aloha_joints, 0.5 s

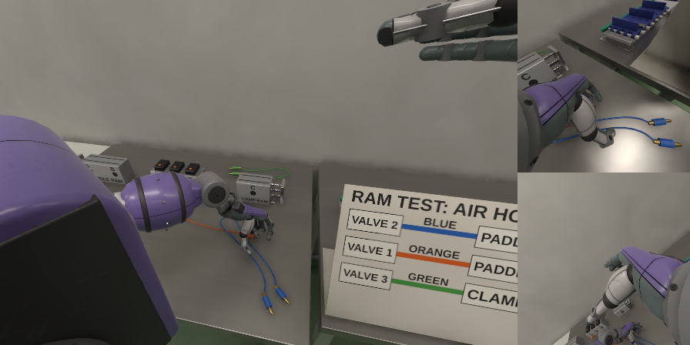R joints 97 26 -45 136 -129 75 -47, 355 102 573, 1 97 -23, 100 -1 -1, 96, tips 15 -12 123, 21 106 124, 4 106 125, -13 107 122. L joints 13 61 -15 103 72 -51 22, 392 301 50, -21 -41 -89, -97 2 23, 41, tips 15 -8 118, 15 -86 119, 6 -43 74, -10 -40 66. Torso joints 503. Base. Head 41 38. Camera 108 57 591, 60 52 -61, 66 -75 0
[0.231, 1.073, -0.256, 1.794, 1.262, -0.898, 0.382, 0.43, 0.015, -0.008, 0.118, 0.015, -0.086, 0.119, 0.006, -0.043, 0.074, -0.010, -0.040, 0.066, 1.694, 0.456, -0.779, 2.374, -2.245, 1.305, -0.822, 1.00, 0.015, -0.012, 0.123, 0.021, 0.106, 0.124, 0.004, 0.106, 0.125, -0.013, 0.107, 0.122, 0.503, 0.000, 0.000, 0.000, 0.719, 0.657]

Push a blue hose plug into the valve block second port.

[0.051, 1.094, -0.236, 1.930, 1.369, -0.727, 0.015, 0.43, 0.015, -0.008, 0.118, 0.015, -0.086, 0.119, 0.006, -0.043, 0.074, -0.010, -0.040, 0.065, 1.694, 0.456, -0.779, 2.374, -2.246, 1.305, -0.822, 1.00, 0.015, -0.012, 0.123, 0.021, 0.106, 0.124, 0.004, 0.106, 0.125, -0.013, 0.107, 0.122, 0.503, 0.000, 0.000, 0.000, 0.719, 0.657]
